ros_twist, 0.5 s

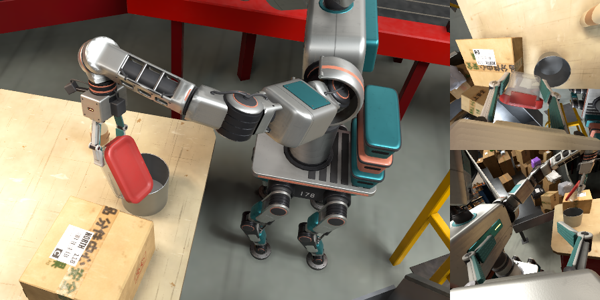R 389 -55 1213, -40 88 -25, 92 39 -11, 144. L 611 567 1088, -8 24 -97, -37 -91 -20, 76. Camera 270 1366 2142, 4 -63 -77, -98 -16 8

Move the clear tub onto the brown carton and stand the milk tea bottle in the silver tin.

right_twist: {linear: {x: 0.000, y: 0.000, z: 0.000}, angular: {x: 0.00, y: 0.00, z: 0.00}}
right_gripper: {position: 0.144}
left_twist: {linear: {x: 0.007, y: 0.086, z: -0.018}, angular: {x: 0.34, y: 0.43, z: -0.44}}
left_gripper: {position: 0.066}
